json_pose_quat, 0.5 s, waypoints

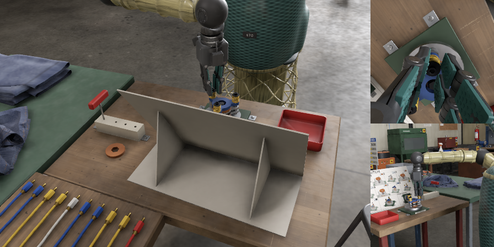R 722 7 117, 1 0 -100, -62 78 -1, 17. Camera 1534 289 658, -71 -34 -62, -38 92 -7
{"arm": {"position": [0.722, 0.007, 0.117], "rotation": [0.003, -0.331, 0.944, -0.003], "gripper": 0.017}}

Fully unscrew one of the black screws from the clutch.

{"arm": {"position": [0.722, 0.008, 0.116], "rotation": [0.003, -0.330, 0.944, -0.003], "gripper": 0.032}}
